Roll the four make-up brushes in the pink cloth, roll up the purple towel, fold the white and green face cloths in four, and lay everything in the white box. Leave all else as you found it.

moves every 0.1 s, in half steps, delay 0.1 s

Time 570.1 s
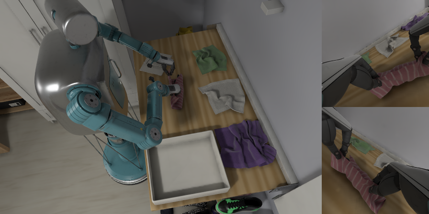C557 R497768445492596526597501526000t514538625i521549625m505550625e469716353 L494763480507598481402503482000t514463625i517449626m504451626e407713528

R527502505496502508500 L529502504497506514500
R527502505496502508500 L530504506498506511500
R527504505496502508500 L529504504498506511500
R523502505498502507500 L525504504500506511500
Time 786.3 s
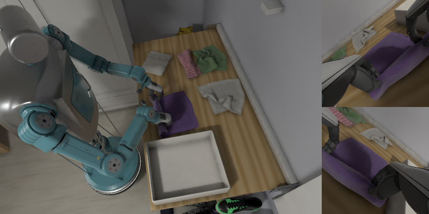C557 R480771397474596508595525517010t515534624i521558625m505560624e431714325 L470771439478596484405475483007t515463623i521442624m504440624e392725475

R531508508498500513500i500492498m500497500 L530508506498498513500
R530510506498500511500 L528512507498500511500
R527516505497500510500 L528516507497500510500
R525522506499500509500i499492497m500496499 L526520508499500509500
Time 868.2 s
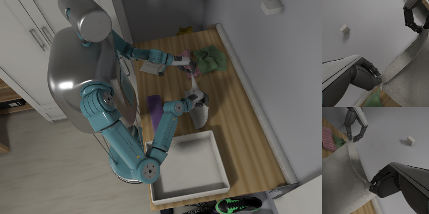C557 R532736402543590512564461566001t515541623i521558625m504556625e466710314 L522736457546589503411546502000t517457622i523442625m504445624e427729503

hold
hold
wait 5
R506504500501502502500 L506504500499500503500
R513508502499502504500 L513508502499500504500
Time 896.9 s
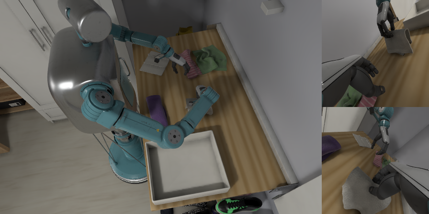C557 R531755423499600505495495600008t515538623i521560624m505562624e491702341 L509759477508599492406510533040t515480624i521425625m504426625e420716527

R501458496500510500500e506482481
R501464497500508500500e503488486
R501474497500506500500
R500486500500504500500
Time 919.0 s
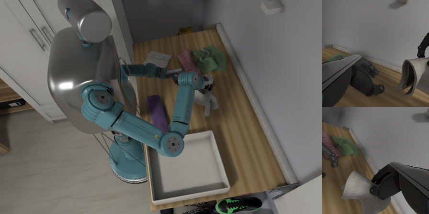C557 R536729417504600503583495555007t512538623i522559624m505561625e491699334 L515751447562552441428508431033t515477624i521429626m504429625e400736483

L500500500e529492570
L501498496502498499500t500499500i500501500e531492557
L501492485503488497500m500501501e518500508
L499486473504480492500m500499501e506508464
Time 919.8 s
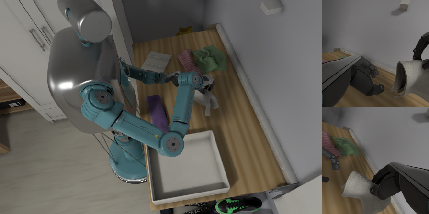C557 R536729417504600503583495555007t512538623i522559624m505561625e491699334 L516748440573551454440514421031t515476624i521430626m504430625e407736483

L517508471e530500483
R500500500 L527516473
L529520481
L525518487
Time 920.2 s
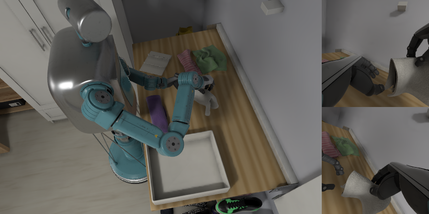C557 R536729417504600503583495555007t512538623i522559624m505561625e491699334 L520750435574550456442516420031t515476624i521430626m504430625e413736480

L515510495
hold
L500500500
hold
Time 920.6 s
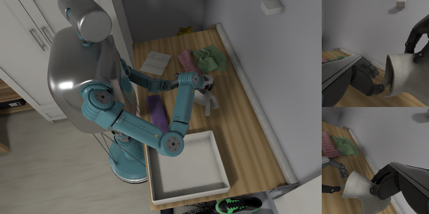C557 R536729417504600503583495555007t512538623i522559624m505561625e491699334 L523752434574550456442515420031t515476624i521430626m504431625e415736478

hold
hold
hold
hold
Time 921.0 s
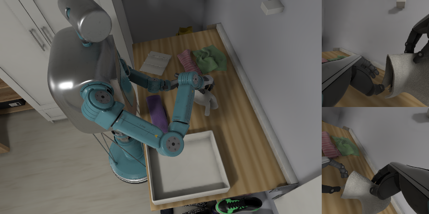C557 R536729417504600503583495555007t512538623i522559624m505561625e491699334 L523752434574550456442515420031t515476624i521430626m504431625e415736478

hold
hold
L504504499
L507506495
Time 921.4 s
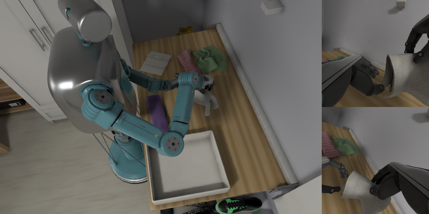C557 R536729417504600503583495555007t512538623i522559624m505561625e491699334 L523752434574550456442515420031t515476624i521430626m504431625e415736478

L513510493500498500500
L516512490
L519514489
L517514489
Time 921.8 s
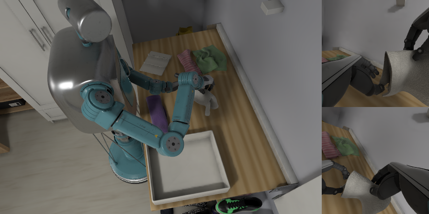C557 R536729417504600503583495555007t512538623i522559624m505561625e491699334 L527755432575551457443515419031t515476624i521430626m504431625e418736476

L516510490
L511508494
hold
L502502499
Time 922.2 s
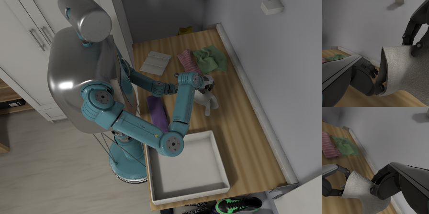C557 R536729417504600503583495555007t512538623i522559624m505561625e491699334 L529756431575551457443515419031t515476624i521430626m504431625e420735474

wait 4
L497500497t500497500i500504500m500503500
L495500493t500495500i500506500m500505500
L495500493t500495500i500506500m500505500
L496502495t500495500i500506500m500505500
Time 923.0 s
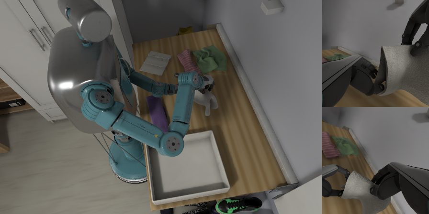C557 R536729417504600503583495555007t512538623i522559624m505561625e491699334 L528756430575550457443515419024t515473624i521435626m504434625e420735473

L497502497t500496500m500505500
Lt500496500
Lt500495498i500505498m500502499
Lt500499500i500504500m500502500
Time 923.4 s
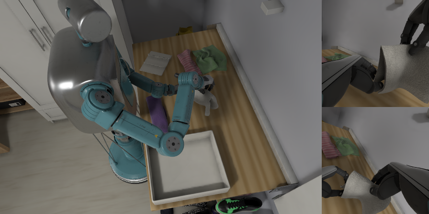C557 R536729417504600503583495555007t512538623i522559624m505561625e491699334 L528756429575550457443515419014t515468624i521439626m504439625e419735473

Lt500496500i500505500m500505500
Lt500498501
Lt500496500i500506500m500505500
Lt500496500i500506500m500505500
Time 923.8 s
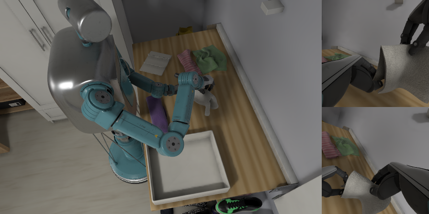C557 R536729417504600503583495555007t512538623i522559624m505561625e491699334 L528756429575550457443515419005t516464624i521444626m504444625e419735473

Lt500495500i500506499m500505500
Li500507498m500505500
Lt500493499m500505500
Lt500495499i500504499m500501500
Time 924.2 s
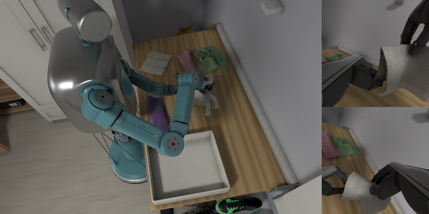C557 R536729417504600503583495555007t512538623i522559624m505561625e491699334 L528756429575550457443515419000t516464626i522447626m504449626e419735473

Lt501486495i499510496m500504497
Lt502477491i498516493m500507495
Lt502472488i497520491m501509495
hold
Li495519492
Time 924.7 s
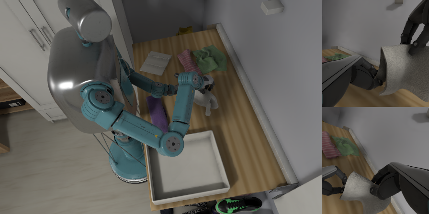C557 R536729417504600503583495555007t512538623i522559624m505561625e491699334 L528756429575550457443515419000t516462625i523448626m505451625e419735473

hold
hold
hold
hold
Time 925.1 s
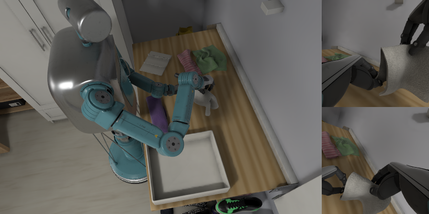C557 R536729417504600503583495555007t512538623i522559624m505561625e491699334 L528756429575550457443515419000t516463625i523449626m505451625e419735473

hold
hold
hold
hold
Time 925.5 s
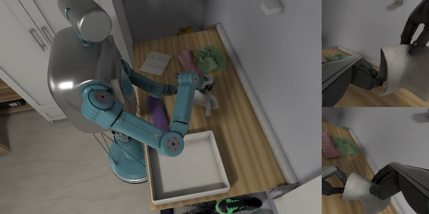C557 R536729417504600503583495555007t512538623i522559624m505561625e491699334 L528756429575550457443515419000t516463625i523449626m505451625e419735473

hold
hold
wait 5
L497496510503502503500
L493488522506504504500
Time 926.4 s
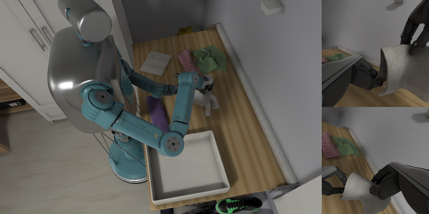C557 R536729417504600503583495555007t512538623i522559624m505561625e491699334 L527756430574552457442516420000t516463625i523449626m505451625e419735474

L491480533511508507500e497502544
L489472540513512508500
L489466540513516508500
L493462539513518508500
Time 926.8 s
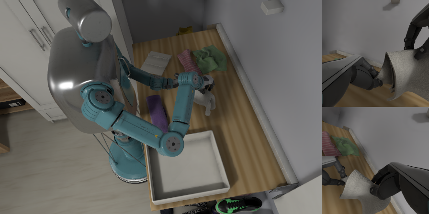C557 R536729417504600503583495555007t512538623i522559624m505561625e491699334 L525751437568559456435519426000t516463625i523449626m505451625e418735484

L494458536513518508500
L494458532513518508500
L495464523511516507500
L497472516508514504500
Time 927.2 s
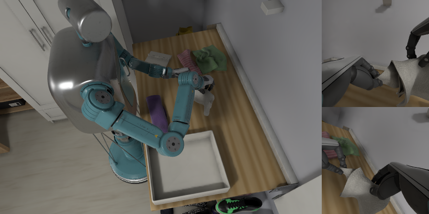C557 R536729417504600503583495555007t512538623i522559624m505561625e491699334 L523743443558566453425521437000t516463625i523449626m505451625e421733496

L499482509
hold
hold
hold
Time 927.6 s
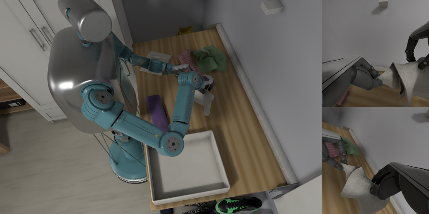C557 R536729417504600503583495555007t512538623i522559624m505561625e491699334 L523741445557567452423522440000t516463625i523449626m505451625e422732499

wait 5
Rt504511496i499494498m500496498
Rt503497500i499504500m500504500
Rt503485501i500513501m499511500
Rt503482502i500515501m499512500
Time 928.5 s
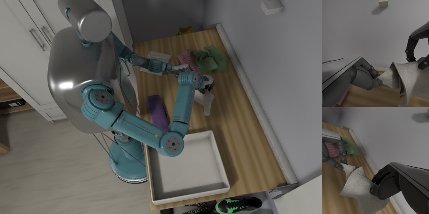C557 R536729417504600503583495555016t514533623i521563625m504566625e491699334 L523741445557567452423522440000t516463625i523449626m505451625e422732499

Rt501483501i500513501m500510500
Rt500492500i500506500m500504500
Rt500498500i500501500
hold
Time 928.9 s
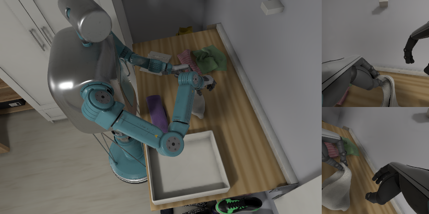C557 R536729417504600503583495555042t515519624i521575625m504575625e491699334 L523741445557567452423522440000t516463625i523449626m505451625e422732499

hold
hold
hold
hold
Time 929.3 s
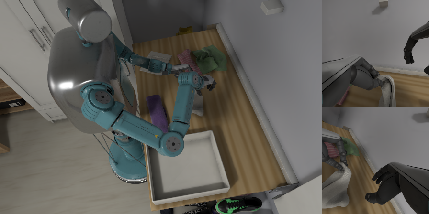C557 R536729417504600503583495555041t515519624i521574626m504575625e491699334 L523741445557567452423522440000t516463625i523449626m505451625e422732499

hold
R500490500 L500488506506504500500e512492517
R499480498500502500500 L502472512513506500500e522486526
R499476485507508502500 L506454517521506499500
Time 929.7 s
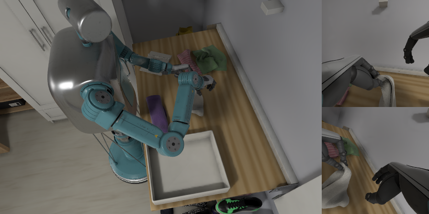C557 R536728417504600503583495555041t515519624i521574626m504575625e491698334 L523739445556569454422524441000t516463625i523449626m505451625e424730501

R500478470515514505500 L507442519527504497500
R500484458522520509500 L508438516532504495500
R499488456527522511500 L507440514533502492500
R494496466529524511500e467506450 L508446512531502491500e538482510
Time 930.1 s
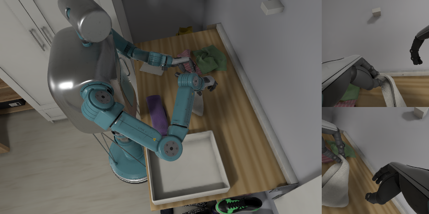C557 R535724411501599515589493545041t515519624i521574626m504575625e487699326 L525728449557575466421536450000t516463625i523449626m505451625e432727504

R490502478529522509500 L508452510527504492500
R489510487526522508500 L508458510523504492500
R487516492524522506500 L506464506521506493500
R485524493524522506500 L506468506520506491500
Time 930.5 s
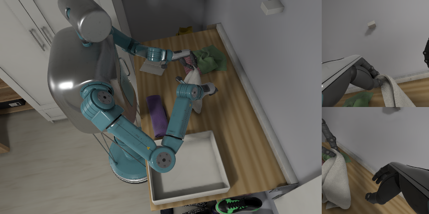C557 R533725408498594534596492528041t515519624i521574626m504575625e480702319 L526718452560577479423550460000t516463625i523449626m505451625e438724506

R483532495525520506500 L506468506518506491500
R483538493525520504500 L506470504518506491500
R483538493524522502500 L506472504516508492500
R481540494524522502500 L505474502516508490500
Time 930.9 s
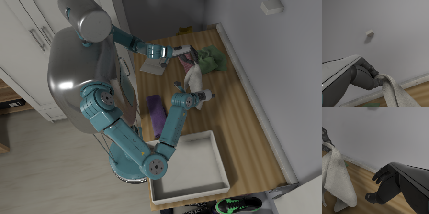C557 R530731407501587550599492512040t515519624i521574626m504575625e470709316 L528712453564575487425559471000t516463625i523449626m505451625e441721509

R482540496524522502500 L505472502516506490500
R483538500525522499500 L505472502516506490500e516484515
R482536504525522499500t500501500i500499500m500499500 L507472502516506490500e516482515
R479536514525522498500 L506472500513506489500e513484512
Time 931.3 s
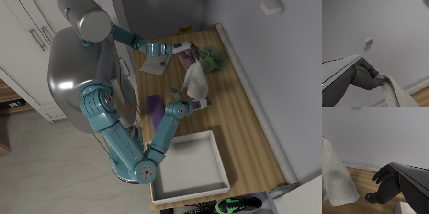C557 R527738407510576564599492494040t515519624i521574626m504575625e458717316 L529706454569572492428567482000t516463625i523449626m505452625e444718512

R478538523524522496500t500502500i500498500m500498500 L506472500513506489500
R475540530524522496500t500505500i500497500m500499500 L504472501513506489500
R476538534522522496500t500501500i500499500 L504474501513506489500
R479534531518518496500m500499500 L504480501509504490500
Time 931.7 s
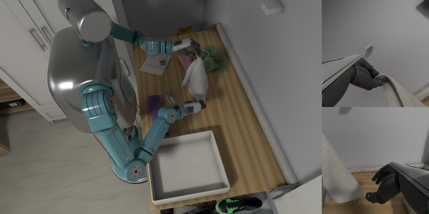C557 R523746412522564574597492478035t515522624i521572625m504573625e442728326 L530700454574567496433573492000t516463625i523449626m505452625e446715514

R485524524513514495500 L504484501506504494500
R492514513 L502492499503502497500
hold
R500500500
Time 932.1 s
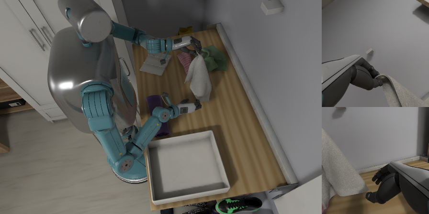C557 R520750416530557576595492469036t515521624i521572626m504572625e435732333 L531697454577564497436576496000t516463625i523449626m505452625e446714515

L500500500
hold
hold
hold
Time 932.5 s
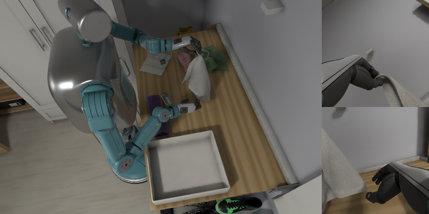C557 R520750416530557576595492469036t515521624i521572626m504572625e435732333 L531697454576564497436576496000t516463625i523449626m505452625e446715515

hold
hold
hold
hold
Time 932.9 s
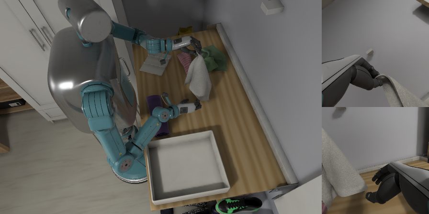C557 R520750416530557576595492469036t515521624i521572626m504572625e435731333 L531697454576564497436576496000t516463625i523449626m505452625e446715515

hold
hold
hold
hold
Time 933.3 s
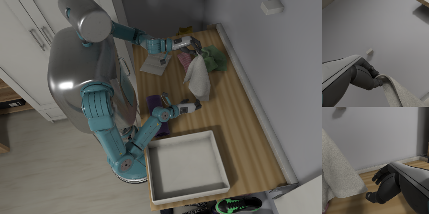C557 R520750416530557576595492469036t515521624i521572626m504572625e435731333 L531697454576564497436576496000t516463625i523449626m505452625e446715515

hold
hold
hold
hold
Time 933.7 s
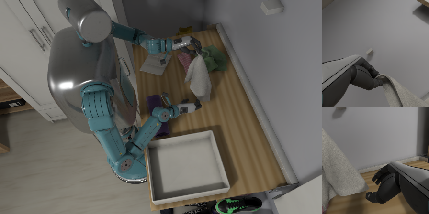C557 R520750416530557576595492469036t515521624i521572626m504572625e435731333 L531697454576564497436576496000t516463625i523449626m505452625e446715515

hold
hold
hold
hold
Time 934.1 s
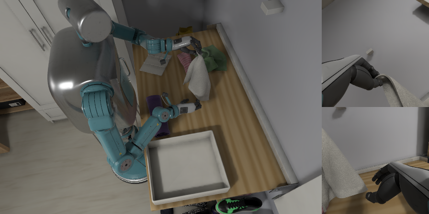C557 R520750416530557576595492469036t515521624i521572626m504572625e435731333 L531697454576564497436576496000t516463625i523449626m505452625e446715515

hold
hold
hold
hold
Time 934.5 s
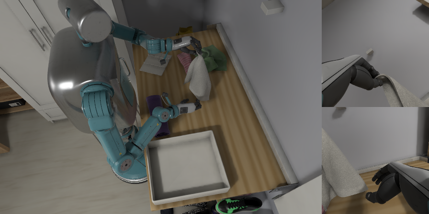C557 R520750416530557576595492469036t515521624i521572626m504572625e435731333 L531697454576564497436576496000t516463625i523449626m505452625e446715515

hold
hold
hold
hold
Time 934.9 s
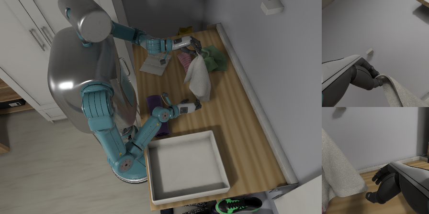C557 R520750416530557576595492469036t515521624i521572626m504572625e435731333 L531697454576564497436576496000t516463625i523449626m505452625e446715515

hold
hold
hold
hold
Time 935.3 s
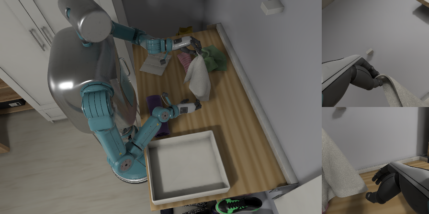C557 R520750416530557576595492469036t515521624i521572626m504572625e435731333 L531697454576564497436576496000t516463625i523449626m505452625e446715515

hold
hold
hold
hold
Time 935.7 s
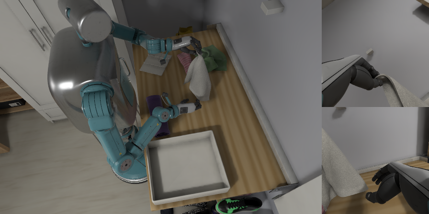C557 R520750416530557576595492469036t515521624i521572626m504572625e435731333 L531697454576564497436576496000t516463625i523449626m505452625e446715515

hold
hold
hold
hold
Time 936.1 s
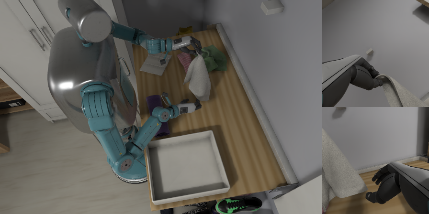C557 R520750416530557576595492469036t515521624i521572626m504572625e435731333 L531697454576564497436576496000t516463625i523449626m505452625e446715515

hold
hold
R495498498502506499500t500501500i500499500m500499500 L506500494500498500500
R488494496502514499500t500503500i500497500m500498500e470506517 L514500486500496500500
R483492493503520501500t500505499m500499500e456510531 L520498480500494500500
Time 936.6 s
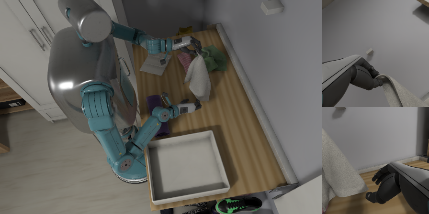C557 R519749416533557576593492465034t515522624i521571626m504571625e432732334 L532697453576564498436576495000t516463625i523449626m505452625e448715513

R481490494503524501500t500502500m500498500e446512545 L525498474500494500500
R486490497502526499500t500503500i500498500m500499500e447512553 L527500469500494500500
R492488501504524499500t500506499i500495499m500498500e458508553 L529500468500494500500
R496490506504522499500t500499500i500500499m500499500e473506548 L528500466500494500500
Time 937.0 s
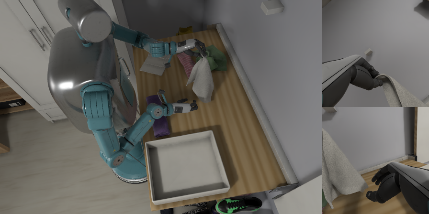C557 R517747415544555571587493451029t515525624i521569625m504570625e422734344 L537697448576565501436576493000t516463625i523449626m505452625e453715504

R498492511502520499500t500498500i500501500e482504545 L526498467499494498500
R498494518502518499500e491504541 L526500467
R499494522504514499500e496504537 L525500468500496500500
R501494521504510499500e504504528 L520500474
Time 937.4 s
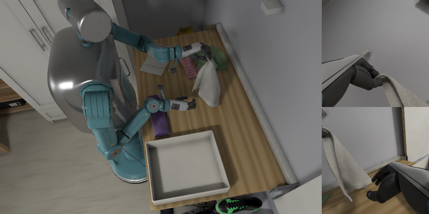C557 R517745418555553565579494439029t515525624i521569625m504569625e419735352 L544697441576564504436576490000t516463625i523449626m505452625e458715496

R502494516502508499500e509502518 L514498480500498500500
L507500489
hold
hold
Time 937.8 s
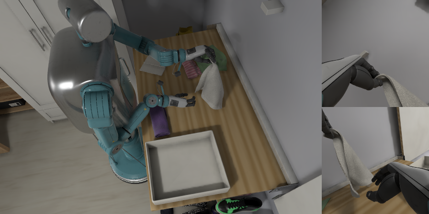C557 R517744420557553563576494436029t515525624i521569625m504569625e420735355 L546697438576564505436576489000t516463625i523449626m505452625e460714492

hold
hold
hold
hold
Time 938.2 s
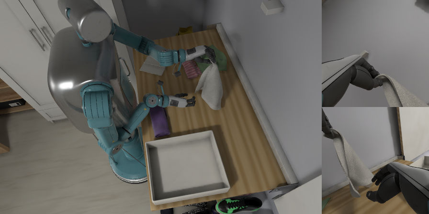C557 R517745420557553563576494436029t515525624i521569625m504569625e420735355 L546697438576564505436576489000t516463625i523449626m505452625e460714492

hold
hold
hold
hold
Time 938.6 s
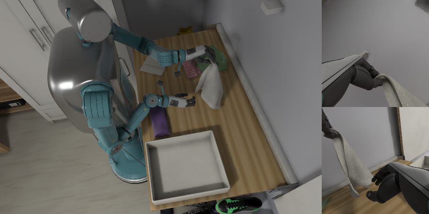C557 R517745420557553563576494436029t515525624i521569625m504569625e420735355 L546697438576564505436576489000t516463625i523449626m505452625e460714492

hold
hold
hold
hold
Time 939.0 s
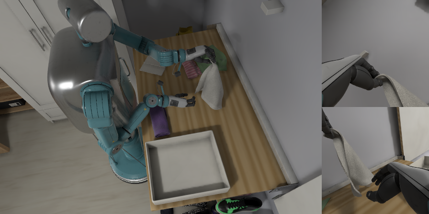C557 R517745420557553563576494436029t515525624i521569625m504569625e420735355 L546697438576564505436576489000t516463625i523449626m505452625e460714492

hold
hold
hold
hold
